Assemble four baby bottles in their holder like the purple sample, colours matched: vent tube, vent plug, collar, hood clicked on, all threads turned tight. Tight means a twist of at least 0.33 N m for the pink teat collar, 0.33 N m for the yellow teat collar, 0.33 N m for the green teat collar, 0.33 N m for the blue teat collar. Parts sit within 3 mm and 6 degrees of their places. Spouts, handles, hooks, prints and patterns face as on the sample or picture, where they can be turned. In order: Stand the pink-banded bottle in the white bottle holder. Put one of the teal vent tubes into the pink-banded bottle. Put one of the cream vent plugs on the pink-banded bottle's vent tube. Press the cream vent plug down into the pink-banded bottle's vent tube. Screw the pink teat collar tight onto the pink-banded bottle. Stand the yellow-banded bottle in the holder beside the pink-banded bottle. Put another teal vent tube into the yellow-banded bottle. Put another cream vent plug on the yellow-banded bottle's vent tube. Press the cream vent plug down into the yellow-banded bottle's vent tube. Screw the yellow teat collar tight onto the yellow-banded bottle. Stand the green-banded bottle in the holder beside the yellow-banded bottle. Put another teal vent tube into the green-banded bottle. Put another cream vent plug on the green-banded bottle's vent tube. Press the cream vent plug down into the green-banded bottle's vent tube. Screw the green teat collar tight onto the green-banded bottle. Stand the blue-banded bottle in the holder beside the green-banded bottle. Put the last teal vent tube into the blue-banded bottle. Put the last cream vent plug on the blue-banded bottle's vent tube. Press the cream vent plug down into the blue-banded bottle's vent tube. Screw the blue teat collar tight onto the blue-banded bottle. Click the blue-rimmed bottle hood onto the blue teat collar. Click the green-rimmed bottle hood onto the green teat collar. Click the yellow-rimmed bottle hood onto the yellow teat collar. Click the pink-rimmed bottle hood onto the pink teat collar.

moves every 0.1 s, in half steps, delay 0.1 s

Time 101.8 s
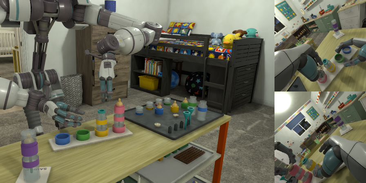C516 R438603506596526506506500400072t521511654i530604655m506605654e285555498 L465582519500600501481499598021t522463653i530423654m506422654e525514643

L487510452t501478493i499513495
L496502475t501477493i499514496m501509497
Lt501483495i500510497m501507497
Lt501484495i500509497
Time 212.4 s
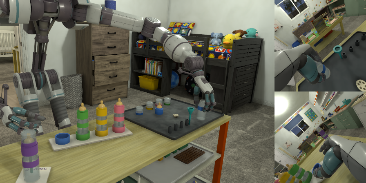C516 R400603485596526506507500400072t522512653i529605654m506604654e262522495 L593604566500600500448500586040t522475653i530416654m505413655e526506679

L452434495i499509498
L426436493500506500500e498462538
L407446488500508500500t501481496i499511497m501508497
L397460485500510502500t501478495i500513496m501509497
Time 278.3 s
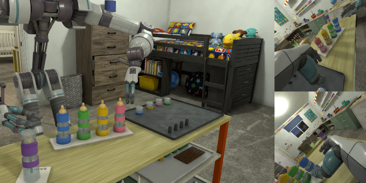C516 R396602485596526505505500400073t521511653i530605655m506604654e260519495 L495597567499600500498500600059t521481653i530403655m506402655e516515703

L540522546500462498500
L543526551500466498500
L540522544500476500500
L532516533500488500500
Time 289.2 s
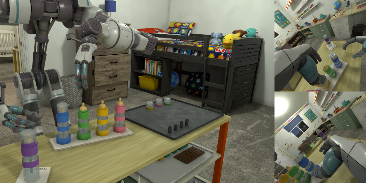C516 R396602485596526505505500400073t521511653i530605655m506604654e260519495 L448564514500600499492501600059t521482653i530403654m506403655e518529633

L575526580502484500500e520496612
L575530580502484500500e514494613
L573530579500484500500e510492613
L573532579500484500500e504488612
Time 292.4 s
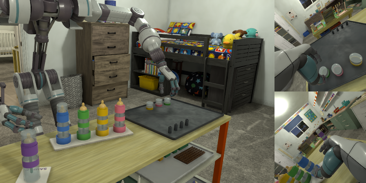C516 R396602485596526505505500400073t521511653i530605655m506604654e260519495 L554605628500600500428500569059t521482653i530403654m506403655e499490737

hold
hold
L498498500
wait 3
L502514500
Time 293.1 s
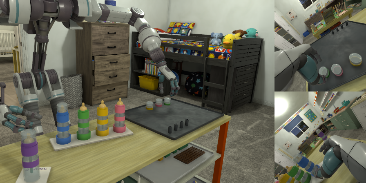C516 R396602485596526505505500400073t521511653i530605655m506604654e260519495 L554605628500600500428500569059t521482653i530403654m506403655e499490737

L504528499
L502544498
L502548500
L502544500
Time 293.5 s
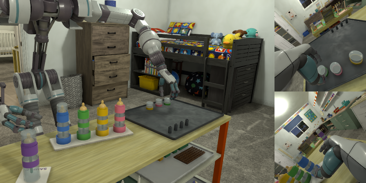C516 R396602485596526505505500400073t521511653i530605655m506604654e260519495 L554613628500600500428500569059t521482653i530403654m506403655e500494735

L500530500
L500514500
hold
L500500500
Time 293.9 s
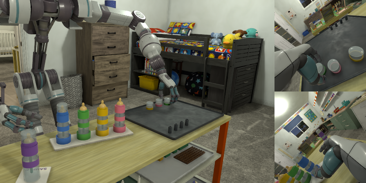C516 R396602485596526505505500400073t521511653i530605655m506604654e260519495 L554617628500600500427500569059t521482653i530403654m506403655e501496734

hold
Lt500497500i500501500m500502500
Lt500494500i500505500m500505500
Lt500494500m500505500
Lt500495500i500505500m500505500
Lt500496500i500505500m500505500
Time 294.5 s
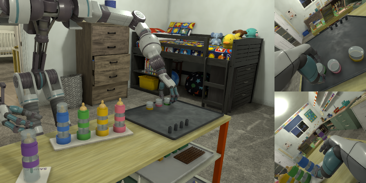C516 R396602485596526505505500400073t521511653i530605655m506604654e260519495 L554617628500600500427500569049t522476653i530407654m506407655e501496734

Lt500496500i500505500m500505500
Lt500496500i500504500m500505500
Lt500496500i500504500m500505500
Lt500496500i500504500m500505500
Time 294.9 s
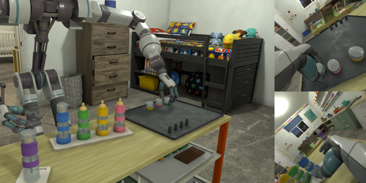C516 R396602485596526505505500400073t521511653i530605655m506604654e260519495 L554617628500600500427500569039t522472653i529412654m506413655e501496734

Lt500501500i500504500m500500499
Li500504500m500499499
Li500501500
Lt501484497i500506498m500506499
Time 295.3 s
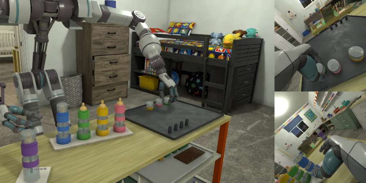C516 R396602485596526505505500400073t521511653i530605655m506604654e260519495 L554617628500600500427500569038t522474654i529417655m506413654e501496734

Lt502473493i500513496m500510498
L500498500t501480496i500509498m500507499
L500484500t501480495i500511497m500508498
L500466498t501477494i500514496m501509497
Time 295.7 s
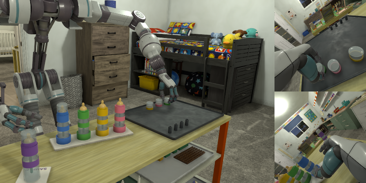C516 R396602485596526505505500400073t521511653i530605655m506604654e260519495 L554616628500600500428500569033t522469653i530417654m505414655e501496734

L502440488500502500500t501476494i500515496m501510497
L502420474500504500500i499515496m501511497
L487416452500508500500t502473492i499516495m500512496
L469426433500512500500t502475493i499515496m500511496
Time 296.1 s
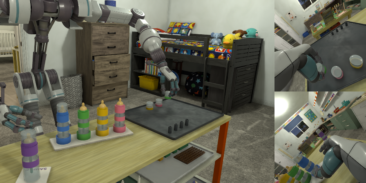C516 R396602485596526505505500400073t521511653i530605655m506604654e260519495 L554600622500600500430500571033t522469653i530418654m506415655e500491736

L451442422500514502500
L439454418500514502500t502473492i500516495
L432464415500516500500e522520471
L427470417500516500500t503471492i500517495m501512496e525522465
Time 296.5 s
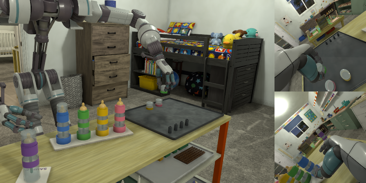C516 R396602485596526505505500400073t521511653i530605655m506604654e260519495 L542590606500600500437500578032t522469653i530418654m505415654e503494732

L421470408500516500500t503468490i499519494m501513496e528534458
L420474411500516500500t503471491i499516495m501512496e530538450
L423480418500516502500t503468490i499518494m501513496
L423480418500516502500t503465488i499521493m501514495
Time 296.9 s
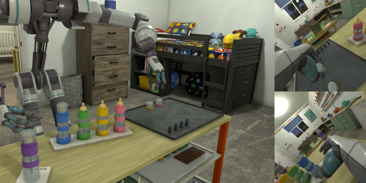C516 R396602485596526505505500400073t521511653i530605655m506604654e260519495 L525585588500600500447500585032t522469653i530418654m506415655e509502722

L423480418500514500500t503467489i499519494m500513495
L423482418500514500500t502474493i499515496m500511496
L423482418500514502500t502476493i500514496
L423480416500516502500t503472492i500517495m501512496e528540421
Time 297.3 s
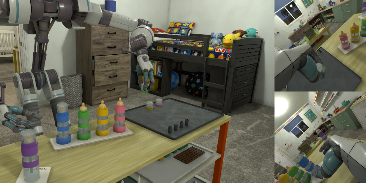C516 R396602485596526505505500400073t521511653i530605655m506604654e260519495 L509580570500600500456500590032t522469653i530418654m505415654e515512708

L423482418500516500500t502475493i500514496m501511496e525538411
L423482416498516500500e522538406
L423482418498514500500e518540402
L423480416500514500500e517536395
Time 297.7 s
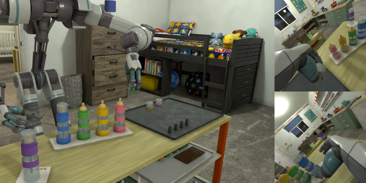C516 R396602485596526505505500400073t521511653i530605655m506604654e260519495 L493577553500600500467500594032t522469653i530418654m506415654e520520688

L423480416500516500500e512532391
L423480416500516500500e506528390
L423482418500514500500e502526389
L423482416498514500500e498522389
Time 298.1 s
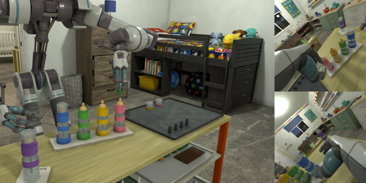C516 R396602485596526505505500400073t521511653i530605655m506604654e260519495 L479573537500600500476500597032t522469653i530418654m506415654e522525670

L425484416498514500500e494518388
L423484416500516502500e488514387
L423488416500516502500e482514388
L423492418498514500500e475512391
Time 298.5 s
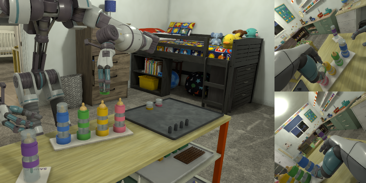C516 R396602485596526505505500400073t521511653i530605655m506604654e260519495 L462569519500600500487499599032t522469653i530418654m506415654e521529646

L426502423498512500500t502474493i499516496e470514399
L432508427498508500500t502470491i499518494m501513495e467514408
L448512444t502467489i499520493m501514495
L465510463498502500500t503465488i499521493
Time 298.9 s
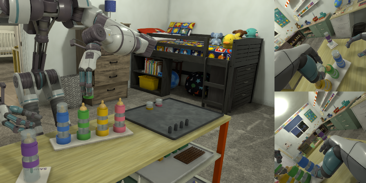C516 R396602485596526505505500400073t521511653i530605655m506604654e260519495 L446570502500600500494500600032t522469653i530418654m506415654e513532620

L484508484
Lt502471491i500516495m500512495
Lt502476493i500514496m500511496
hold
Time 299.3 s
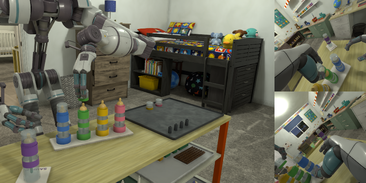C516 R396602485596526505505500400073t521511653i530605655m506604654e260519495 L444571500500600500495500600032t522469653i530418654m505416654e512533618

L498502500
L498516500
L498534502
L500544502
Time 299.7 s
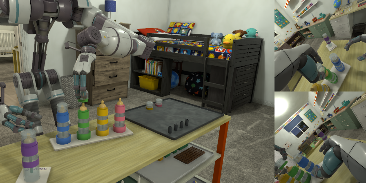C516 R396602485596526505505500400073t521511653i530605655m506604654e260519495 L444574499500600500495500600032t522469653i530418654m505416654e512534618

L500544500
L500538500
L500532500
L500524500
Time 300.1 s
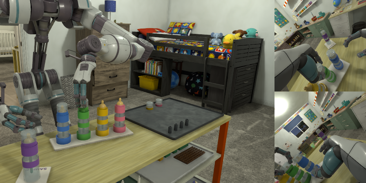C516 R396602485596526505505500400073t521511653i530605655m506604654e260519495 L444582500500600500495500600032t522470653i530418654m505416654e510539620

L500526502e498504502
L500530502t501473492m501511496
L502536502t502469491i499517495m501512496
L502536502t503465489i499519494
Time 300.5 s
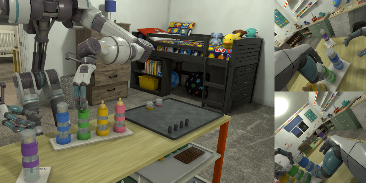C516 R396601486596526505505500400073t521511653i530605655m506604654e260519495 L444584499500600498495502600032t522470653i530419654m505416653e510540621

Lt503464488i500520493
L502526502
L502516502
L502506502
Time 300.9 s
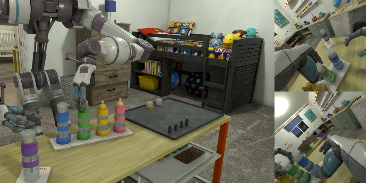C516 R396602486596526505505500400073t521511653i530605655m506604654e260519495 L444584499500600499495501600032t522470653i531419654m505416653e510540621

L500498502
L500498500
L500498500
Lt502470491i499516495m501511497
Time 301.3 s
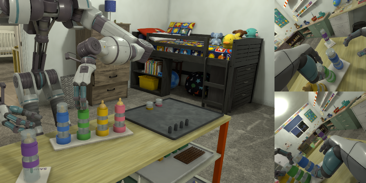C516 R396602485596526505505500400073t521511653i530605655m506604654e260519495 L444584499500600499495501600032t522470653i531419654m506415654e510540620

L500500502502500500500t502474493i499513496m500509498
hold
hold
Lt501480495i499510497m501507498
L500500500500498500500t500493499i500504499m501503499
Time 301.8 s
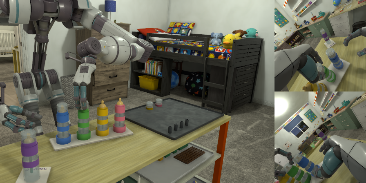C516 R396602485596526505505500400073t521511653i530605655m506604654e260519495 L444584500500600500495500600033t522470653i531419654m505415654e510540620

Lt500501500i501500500m501500500
Li500499500m500499500
L500500500502498500500i500499500
L500498500t500500499i500499500m499499500
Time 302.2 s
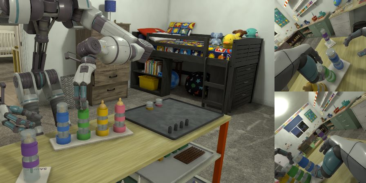C516 R396602485596526505505500400073t521511653i530605655m506604654e260519495 L444584500500600499494501600036t522473653i531418654m506414654e510540620

L500482500t500502500i500497500m500497500
L500460502t500506500i500492500m500492500
L505434507t500509500i499489500m500490500e517466496
L515422518500498500500t499508500i499490500m500491500e523456507
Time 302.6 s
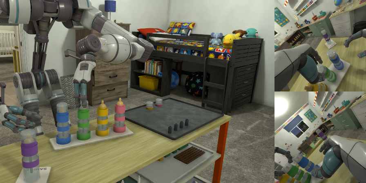C516 R396602485596526505505500400073t521511653i530605655m506604654e260519495 L444578500500600500493500600045t522476653i531412654m505408654e511536619

L536430544500494500500t499504500m500496500e531460539
L554452571500490500500i500497500e536470572
L566480586502488502500e536482596
L570500591502488502500e531490608
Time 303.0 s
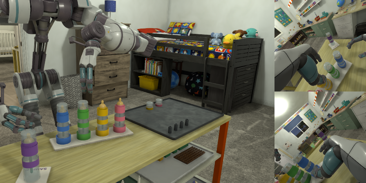C516 R396602485596526505505500400073t521511653i530605655m506604654e260519495 L452565511501600499488501599058t521482653i530404654m505402654e518529633

L570518589502488500500e522494614
L568526587502488500500e513494615
L566532585500486500500e507492616
L564540586500486500500e503492618
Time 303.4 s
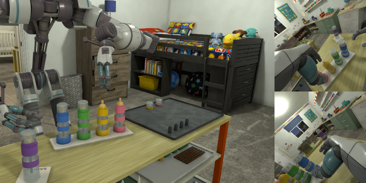C516 R396601485596526505505500400073t521511653i530605655m506604654e260519495 L465568527500600500480500598058t521482653i530403654m505402654e521528651

L564540586502488498500e497486615
L564542584502488500500e492482612
L564542584500488500500e488478611
L564544584500486500500e484476609
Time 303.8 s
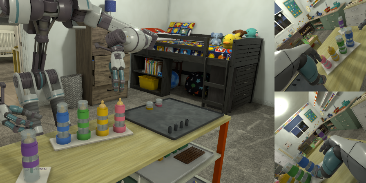C516 R396602485596526505505500400073t521511653i530605655m506604654e260519495 L481577548500600500470500595058t521482653i530403654m505402654e520525682

L564540584500486500500e481470602
L564538584502488500500
L564542586502488500500
L566540585500488500500
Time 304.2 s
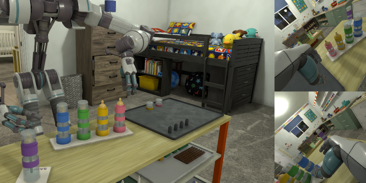C516 R396602485596526505505500400073t521511653i530605655m506604654e260519495 L494586566500600500461500592058t521482653i530403654m505402654e515518704

L566540585500488500500
L566540585500486498500
L564542584500486498500
L563542584500488500500
